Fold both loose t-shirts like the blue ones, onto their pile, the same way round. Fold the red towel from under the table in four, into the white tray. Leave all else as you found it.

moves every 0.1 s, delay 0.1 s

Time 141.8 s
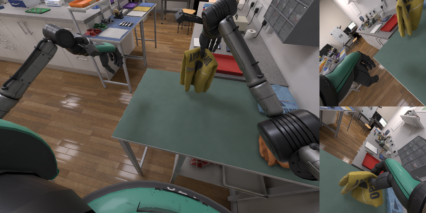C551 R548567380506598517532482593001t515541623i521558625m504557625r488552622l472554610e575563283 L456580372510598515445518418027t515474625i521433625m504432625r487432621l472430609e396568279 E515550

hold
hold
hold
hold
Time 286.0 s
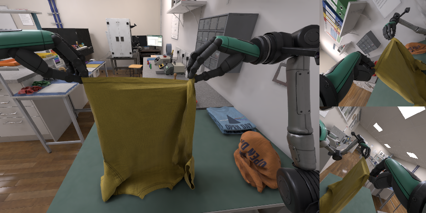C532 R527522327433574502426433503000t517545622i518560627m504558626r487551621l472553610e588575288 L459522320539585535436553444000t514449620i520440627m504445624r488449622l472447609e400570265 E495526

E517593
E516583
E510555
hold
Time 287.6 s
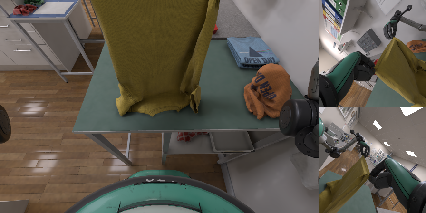C558 R535519336435575511426434513000t517545622i518560627m504558626r487551621l472553610e592567285 L467519335540586532432551447000t514449620i520440627m504445624r488449622l472447609e404564279 E500552

R500519520499505498500 L499518521500496501500
R500518520499505498500 L499518520500496501500
R500518520500505498500 L500518520499497501500
R500518521500505498500 L499518521499497501500
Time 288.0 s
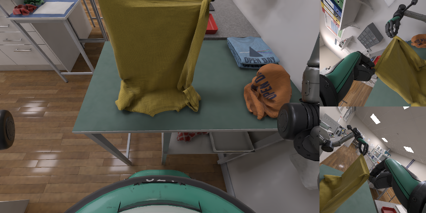C558 R535526344438577514425436518000t516545622i518560627m504558626r487551621l472553610e592569284 L466526343538587533434550444000t514449620i520440627m504445624r488449622l472447609e405566278 E500552

R500518521500505498500 L499518522500496501500
R500518521500505497500 L499519521500496501500
R500518520500505497500 L499518520499497501500
R500518520500505498500 L499518521499497501500
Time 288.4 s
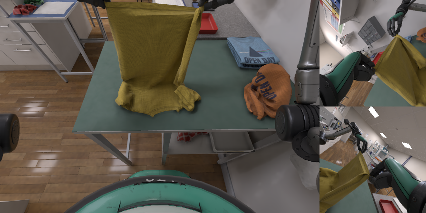C558 R535535354442579518425439524000t516545622i518560627m504558626r487551621l472553610e591570284 L466534352535588533436548440000t514449620i520440627m504445624r488449622l472447609e406568277 E500552

R500518521500505498500 L500518521499496501500
R500518521500505498500 L500519521500496501500
R500519521499505498500 L499520522500497501500
R500521522499506498500 L499521523499497501500
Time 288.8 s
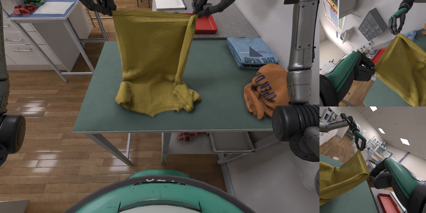C558 R534543363445581521425441529000t516545622i518560627m504558626r487551621l472553610e590570284 L466543362532589534439547436000t514449620i520440627m504445624r488449622l472447609e408570278 E500552

R499521522499507497500 L499521523499497501500
R500521522499507498500 L499521523500497501500
R500521522500506498500 L500521522500497501500
R500522523500506497500 L499521522500497501500
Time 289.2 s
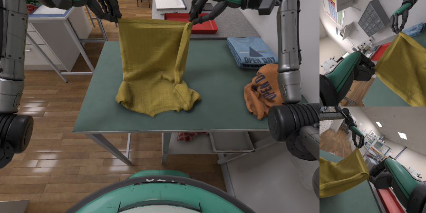C558 R534554374450583525426444538000t516545622i518560627m504558626r487551621l472553610e587571285 L466553373529590534441545433000t514449620i520440627m504445624r488449622l472447609e412571279 E500552

R500521523499507497500 L499522523500497501500
R499520522499507498500 L499522523499497500500
R500520522500507498500 L499521523499497501500
R500521522500507498500 L499521523500497501500
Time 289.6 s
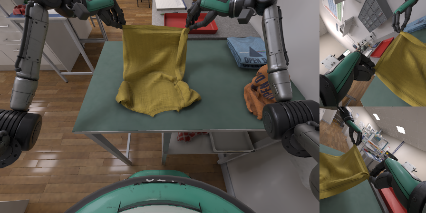C558 R534563384455585528429447546000t516545622i518560627m504558626r487551621l472553610e584571287 L466563383527590533443543430000t514449620i520440627m504445624r488449622l472447609e416572282 E500552

R500521522499506498500 L500521523500497501500
R500521522499506497500 L499522522499497501500
R499520521499507497500 L499520521500497501500
R500520520499507498500 L499519520
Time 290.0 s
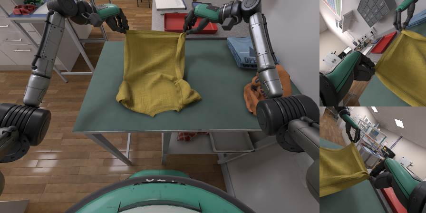C558 R534572392460587530431450552000t516545622i518560627m504558626r487551621l472553610e581569289 L465571391525591533445541427000t514449620i520440627m504445624r488449622l472447609e419571284 E500552

R500519519499506498500 L499520518500498500500
R500518518499506498500 L499519518500498500500
R500519518499506498500 L499519519500498501500
R500519519499506498500 L499520519500498501500
